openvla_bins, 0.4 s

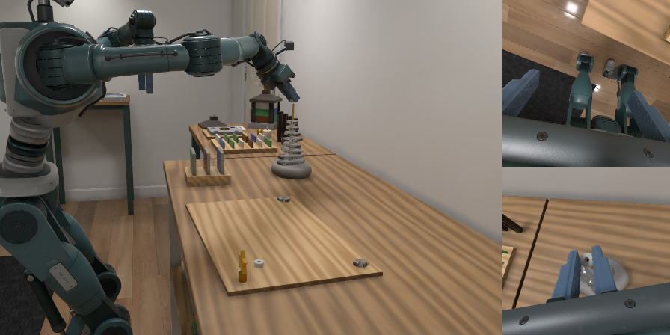R 125 -213 1416, 57 60 56, 56 22 -80, 16. L -339 -255 1504, -2 97 25, 40 24 -89, 110. Base. Camera 387, 2 -97 -25

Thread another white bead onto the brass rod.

130 132 131 128 128 128 1 128 128 128 128 128 128 255 128 128 128
